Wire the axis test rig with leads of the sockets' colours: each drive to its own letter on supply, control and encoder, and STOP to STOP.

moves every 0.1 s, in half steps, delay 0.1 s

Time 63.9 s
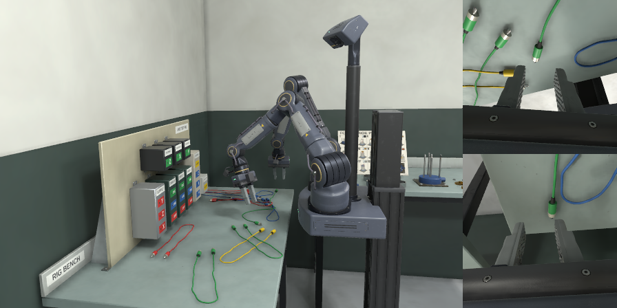C509 R562620767508594535402501520035e575496715 L519620653527593476566500575034e560515647

hold
hold
hold
hold
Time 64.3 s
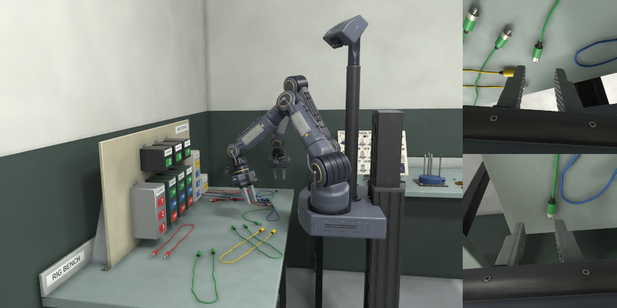C509 R562620767508594535402501520035e575496715 L519620653527593476566500575034e560515647

hold
hold
hold
hold
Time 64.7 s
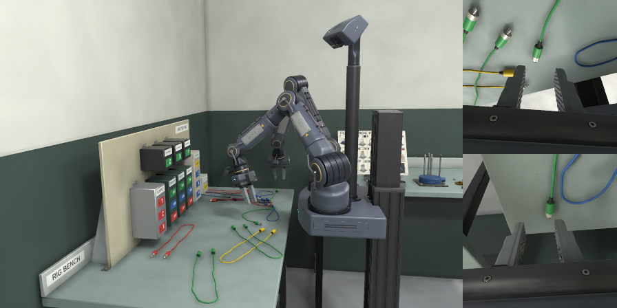C509 R562620767508594535402501520035e575496715 L519620653527593476566500575034e560515647

hold
hold
hold
hold
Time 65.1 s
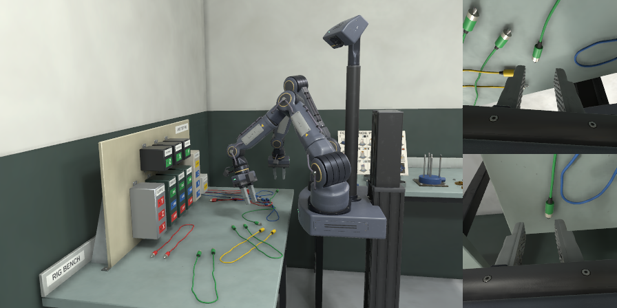C509 R562620767508594535402501520035e575496715 L519620653527593476566500575034e560515647

hold
hold
hold
hold
